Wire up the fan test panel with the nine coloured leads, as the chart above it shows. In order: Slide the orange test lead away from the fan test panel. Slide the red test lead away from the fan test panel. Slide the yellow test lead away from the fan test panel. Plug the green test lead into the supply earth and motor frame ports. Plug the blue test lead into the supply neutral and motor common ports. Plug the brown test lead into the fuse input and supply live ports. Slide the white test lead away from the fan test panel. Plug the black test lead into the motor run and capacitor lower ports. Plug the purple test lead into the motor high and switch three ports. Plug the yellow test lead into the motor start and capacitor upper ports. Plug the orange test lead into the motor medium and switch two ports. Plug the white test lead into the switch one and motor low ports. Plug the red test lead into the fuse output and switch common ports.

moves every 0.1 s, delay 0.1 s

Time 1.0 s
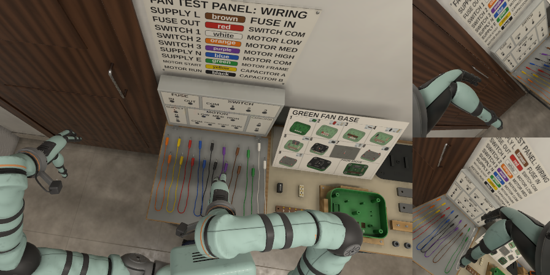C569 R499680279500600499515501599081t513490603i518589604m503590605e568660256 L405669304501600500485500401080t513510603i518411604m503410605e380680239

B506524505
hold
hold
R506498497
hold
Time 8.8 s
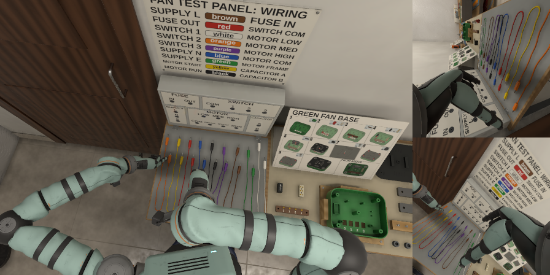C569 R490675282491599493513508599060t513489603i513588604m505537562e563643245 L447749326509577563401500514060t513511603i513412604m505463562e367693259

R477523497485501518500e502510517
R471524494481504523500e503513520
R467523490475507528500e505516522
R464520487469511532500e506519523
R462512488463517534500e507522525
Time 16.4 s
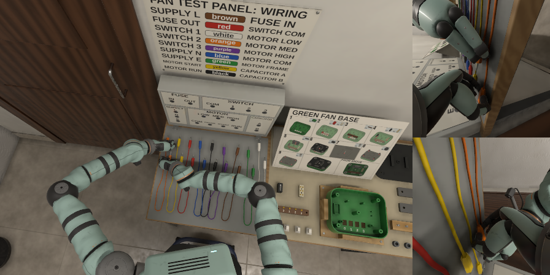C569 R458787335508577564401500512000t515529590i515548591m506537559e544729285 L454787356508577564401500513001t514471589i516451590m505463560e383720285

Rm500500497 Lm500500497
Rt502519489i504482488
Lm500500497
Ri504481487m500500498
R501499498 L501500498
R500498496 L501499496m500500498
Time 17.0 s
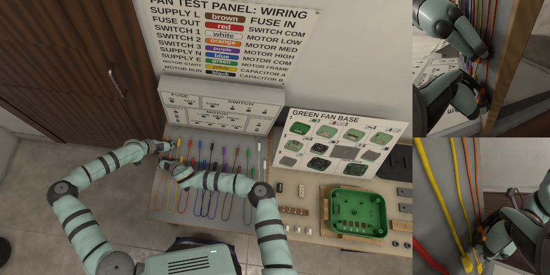C569 R458787335508577564401500512000t515530590i515548591m506537555e544729285 L454787355508577564401500513000t515470589i516452590m505463555e383719285

R500496494t503519488m500501498 L500497493
R500494488 L500495487
R499494482t502516491i503484490 L500493482m500499499e497484498
R499495476498500500500t501512494i502488493m500501498 L499494476498500501500t501484491i503514491m500499499
R498497472496500501500t501509496i502490495m500501499 L499496471496500501500t502482489i504516489
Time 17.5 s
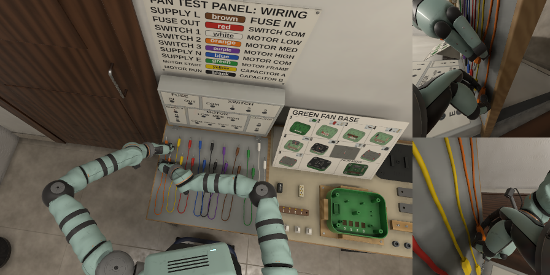C569 R457786329508577563401500512001t515530590i516548592m506538553e546730285 L453786350508577564401500513000t516470590i516452591m505463553e381711283

R498498468496500501500t501510495i502489494 L499498468495500501500
R498499466496501500500i500490495 L500499465495501501500e512464505
R497499465495501500500i500489494e498502500 L500499463495501501500e516460506
R497499465495500501500t502513493i503488493e498502500 L499498463495500501500e512470502
R497499467496500501500t502515491i503486491m500499501 L498499465495500501500e506481498
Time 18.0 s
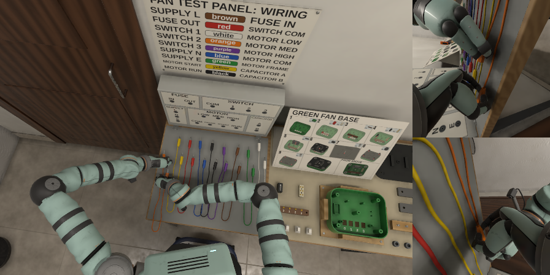C569 R455786313508581558401500513002t515529590i515548592m506538552e547732285 L452786334508581558401500514000t516470590i515452591m505462553e384696283

R497499469496500500500t502517490i504484490 L499499468496500501500e499491496
R498501474497500500500t501516491i503485490 L499501473497500501500e497497496
R499502479t501513493i503488493 L499502478e498499498
R500503485t501510495i502491495m500501499 L501503484t501484490i503515490e497503499
R500501492 L502501491t501486492i503513492
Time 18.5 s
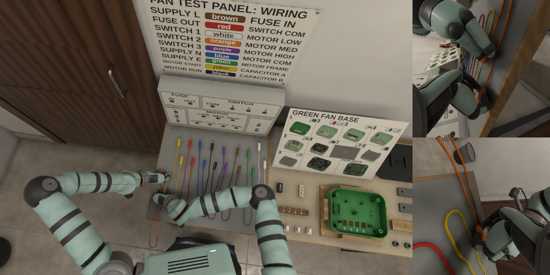C569 R454787297507585553401500513001t515529590i515548592m506537553e545735284 L450787317507585553401500513000t516470590i515452591m505462553e384690281

R500501495 L501501495t500490495i502509495m500499499
Ri501490494 Lt500493497i501507497
Rt501512494i501488493m500499501 Lt500491495i501509495
Rt501514493i502487492 Lt501489494i502511494
Rt502516491i503485490 L501499499t502487493i503512493m500501500
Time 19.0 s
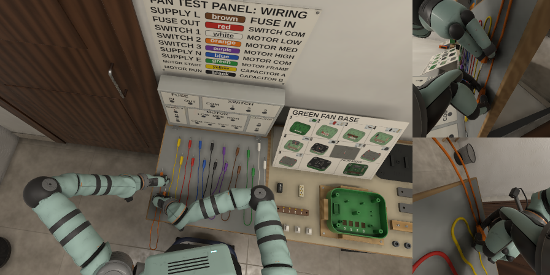C569 R453787295507585553401500513001t515529590i516548592m506538552e545736284 L450787316507585553401500513001t515471590i515452591m505461552e384690281

R501499499
Rt502517490i503484489 Lt501484492i503514492
Rt502519489i503483488 Lt502483490i504516490
Rt502517490i503485489m500500501 Lt501491496i502509496
R501498500t500508495i501493495m500499504 L501498499t500501500i500501500
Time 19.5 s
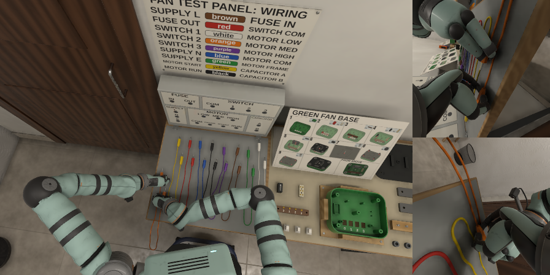C569 R453787295507585553401500513001t515529590i516548592m506537553e545736284 L450787316507585553401500513001t515470590i515452591m505462552e384690281

Rt499498499i499504499m500501506 Li500499500e497502499
R501497499t499494500i499508500m500499508 L501498499t500502500i499498500
R500495498t499494501i499508501m500498504 L501496499t500502499i499498499
R500493499t500495501i499506501m500499503 L501492499t500503500i499497500
R502487500t500498500i500502500m500500502 L502486500t500504500i500496500
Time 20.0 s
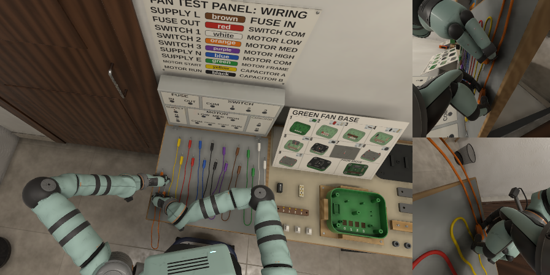C569 R453786295507585553401500513009t514524591i514555592m506536561e545734284 L450786316507585553401500513005t515473590i515449591m505462552e384689280

R503479502 L503479501t500502500i499496500m500501503
R507472509i500499500 L507472509501500500500t500501500m500501505
R513467519502500500500 L514467520502500500500i500499500m500500506
R519467527503500499500 L520467528503500500500i500499501m500500505
R524470532504500499500 L524470532504500500500m500500505
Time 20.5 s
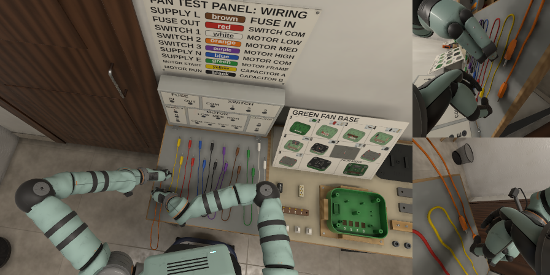C569 R457773302507584554401500513011t514523590i514556592m506536562e551723286 L454773322507584554401500513009t514476590i515445591m505463557e387680279

R528476534504501500500 L528476534504500499500t500501500m500500504
R532484534504501500500 L532483533504500499500
R534493533504500499500 L534494532504500500500
R535504531504500499500 L536504530505500499500
R530512528504500500500 L531512527505500499500
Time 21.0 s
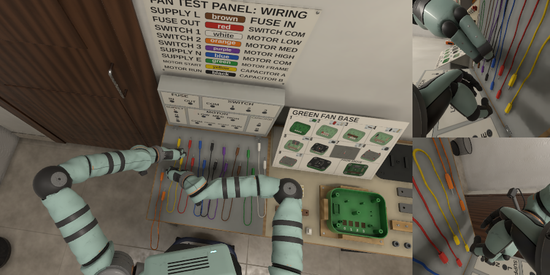C569 R474765321508579560401500513011t514523590i514556592m506536562e568718285 L471765342508580559401499514010t514477590i515444592m505463562e403680290

R521515524503501500500 L521516524504500500500
R513514518502501499500 L512514518503500499500
R506510511502500499500 L505510511502500499500
R502505506 L501506505
R501501501 L501502501
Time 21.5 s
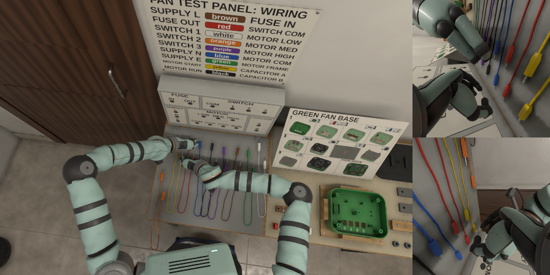C569 R483772332509577564401500514011t514523590i514556592m506536562e571723283 L480772353509577563401500514010t514477590i515444592m505463562e409689296

L501500499501500500500
hold
R501499499
R500501499 L500500498
R500505498 L501504498
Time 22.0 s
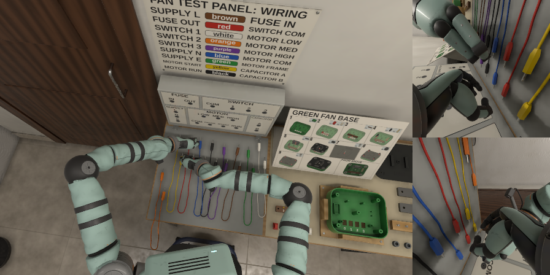C569 R483772332509577564401500514011t514523590i514556592m506536562e572723283 L480773353509577564401500514010t514477590i515444592m505463562e409690296

R500510498 L501510498
R501516498 L501517497
R501519498 L501520497e498522505
R501519498 L500519497e498523505
R500516498 L500515498500501500500e500518504
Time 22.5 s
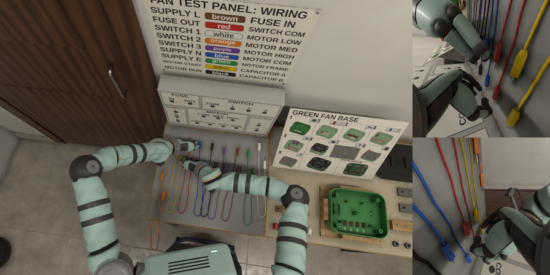C569 R483781332509577564401500514011t514523590i514556592m506536562e571731282 L480782352508577564401500514010t514477590i515444592m505463562e409697299

R500512498e497507499 L501511499e501514503
R501509498 L501508498e501512502
R501505499 L501505498e499510501
R500502499 L500502498
hold
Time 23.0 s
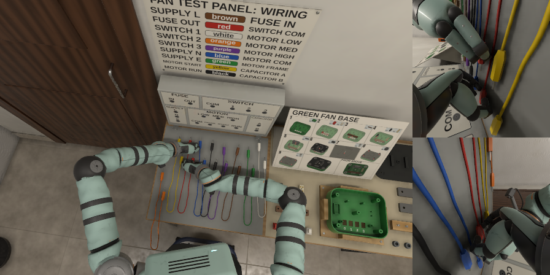C569 R483787332509577564401500514010t514523590i514556592m506536562e570734282 L480787352509577564401500514010t514477590i514445591m505463562e410702299

L500501499
hold
Lt500500501
Rt501505500i501495500 Lt500496501i500504501
hold
Rt500504500 Lt501496500i501505500
Rt500502500i501495500 L499501499i501505500
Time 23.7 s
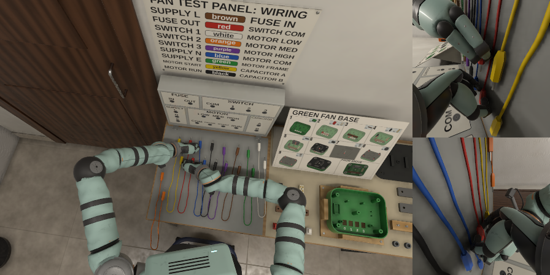C569 R483787332509577564401500514005t515526590i515552592m506536562e570734282 L481787352509577564401500515007t514474591i515446592m505463562e410702299

Ri500495500 Li501505500
Rt500502500 Lt500501500i500505500
Rt500502498i500496498 Lt500503500i500503500
Rt501511494i502488493m500500498 Lt500495497i501507496m500500499
Rt502518490i504482488m500500497 Lt502487493i503513492m500500497
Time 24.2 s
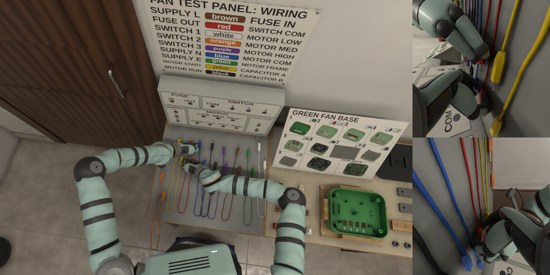C569 R483787332509577564401500514003t515528590i515549592m506536562e570734282 L481787352509577564401500515005t514474590i515450592m505463562e410702299

R501500499t503519489i503481487 Lt503480489i504518488
Ri500483488m500500497 Li504516490m500500497
Rt504519489i502482488m500500497 L500499499m500500497
Li503516490
Rm500500497 Lm500500497
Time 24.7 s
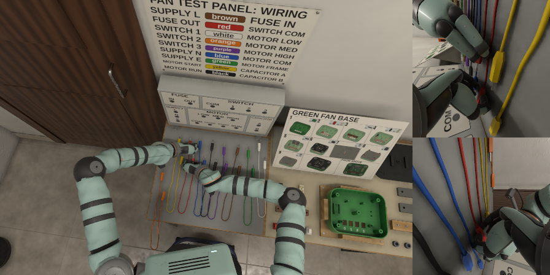C569 R483787331509577564401500514001t513529590i516547591m506536558e570734282 L480787352509577563401500515001t515471589i516452590m506463558e410702299

hold
R501500500
R500499498t504520488i504481487m500500498 L500499497m500500498
R500497496 L499498495
R500496491 L499496491
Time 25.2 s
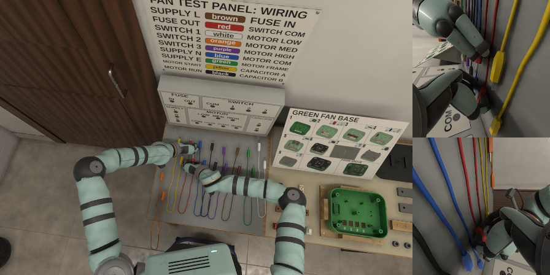C569 R483787331509577564401500514001t513529590i516547592m506536555e570734282 L480787352509577563401500514000t515470589i516452591m506463554e410701299

R499494486t504519489i504482488m500501499 L499495485i503517489m500499499
R497494479499500500500t503515492i503486491m500501498 L498495479499500500500t501487493i502514492m500499499
R497496473497500501500t502511495i502490494 L497496473497500501500t500491495i501510494m500499498
R496498470496500501500m500501499 L497497469496500501500t501489494i502512493m500500499
R496499467496500501500 L497498467496500501500t501487493i501514491
